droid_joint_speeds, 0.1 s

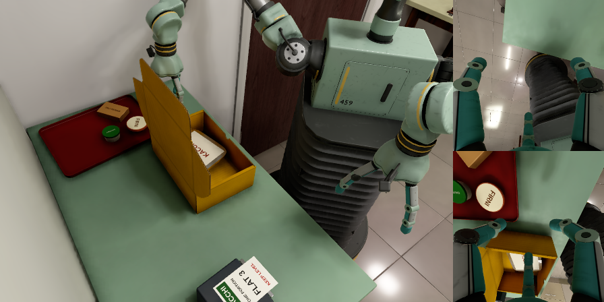R joints 42 140 -67 122 -80 68 32, 131 -575 116, 10 0 -100, -36 93 -3, 81, tips 0 -50 147, 41 24 146, -41 24 147. L joints 114 12 -90 91 -105 116 -49, 452 -3 207, 0 0 -100, 0 -100 0, 142, tips 0 82 147, 71 -41 147, -71 -41 147. Torso joints 217. Base. Camera 927 -268 768, -68 -10 -73, -19 98 4

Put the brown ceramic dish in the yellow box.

[-0.05, -0.13, -0.25, -0.53, 0.24, -0.03, 0.91, 0.42, 0.000, 0.000, 0.000, 0.000, 0.000, 0.000, 0.000, 0.000, 0.000, 0.00, 0.00, 0.00, 0.00, 0.00, 0.00, 0.00, 0.00, 0.000, 0.000, 0.000, 0.000, 0.000, 0.000, 0.000, 0.000, 0.000, 0.000, 0.000, 0.000, 0.00]
